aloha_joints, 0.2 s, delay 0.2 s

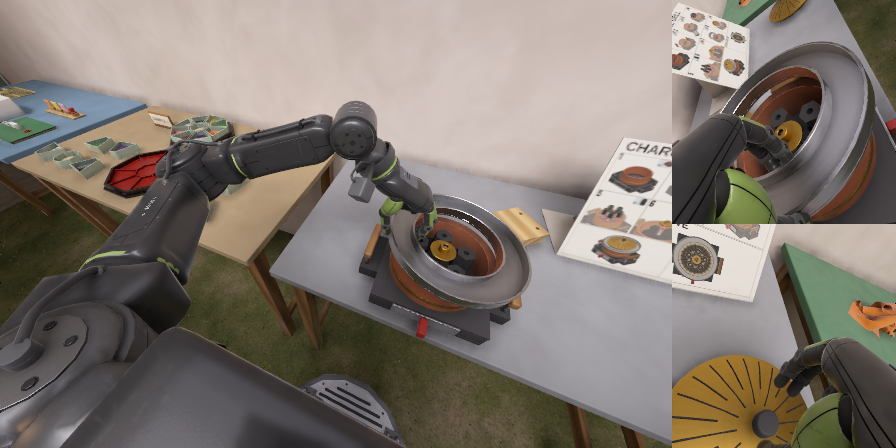R joints 102 85 -108 55 90 -47 9, 434 -751 97, 4 0 -100, 80 -60 4, 49, tips 15 15 124, 24 78 125, 6 78 125, -10 40 66, -21 39 59. L joints 82 37 -69 112 90 -68 -1, 417 17 169, 2 -3 -100, -25 97 -3, 42, tips 16 -18 124, 24 -75 126, 6 -75 126, -10 -43 55, -22 -42 51. Torso joints 397. Base. Head 23 48. Camera 96 27 514, 61 26 -74, 39 -92 0
[1.429, 0.639, -1.206, 1.958, 1.573, -1.194, -0.026, 0.43, 0.016, -0.018, 0.124, 0.024, -0.075, 0.126, 0.006, -0.075, 0.126, -0.010, -0.043, 0.055, -0.022, -0.042, 0.051, 1.779, 1.479, -1.877, 0.956, 1.575, -0.818, 0.149, 0.51, 0.015, 0.015, 0.124, 0.024, 0.078, 0.125, 0.006, 0.078, 0.125, -0.010, 0.040, 0.066, -0.021, 0.039, 0.059, 0.397, 0.000, 0.000, 0.000, 0.397, 0.839]

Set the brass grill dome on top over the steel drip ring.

[1.422, 0.649, -1.198, 1.966, 1.575, -1.179, -0.029, 0.28, 0.021, -0.063, 0.106, 0.021, -0.048, 0.117, 0.005, -0.049, 0.115, -0.010, -0.043, 0.055, -0.022, -0.042, 0.051, 1.748, 1.458, -1.886, 0.907, 1.601, -0.783, 0.144, 0.50, 0.015, 0.015, 0.124, 0.024, 0.078, 0.125, 0.006, 0.078, 0.125, -0.010, 0.041, 0.066, -0.021, 0.039, 0.059, 0.397, 0.000, 0.000, 0.000, 0.395, 0.839]
